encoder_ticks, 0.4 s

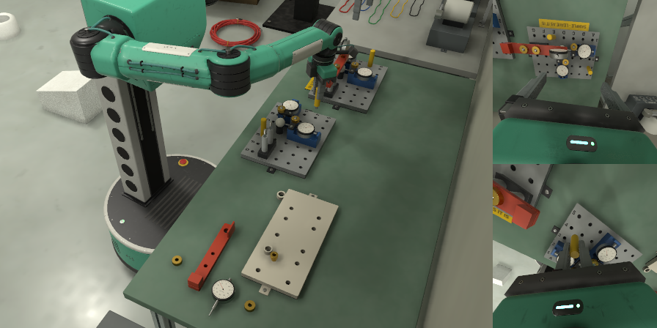R joints 96 -7 -98 72 -82 84 27, 559 179 128, -1 0 -100, 78 -63 -1, 17. L joints 104 71 -86 94 96 -107 24, 551 503 272, 0 0 -100, 0 100 0, 110. Torso joints 599. Base. Camera 1019 -974 1028, -38 60 -71, 85 53 0
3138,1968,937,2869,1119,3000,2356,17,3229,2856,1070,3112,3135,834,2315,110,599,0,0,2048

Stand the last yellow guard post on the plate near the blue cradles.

3104,1945,913,2851,1094,2969,2363,8,3229,2856,1070,3113,3135,834,2316,110,599,0,0,2048
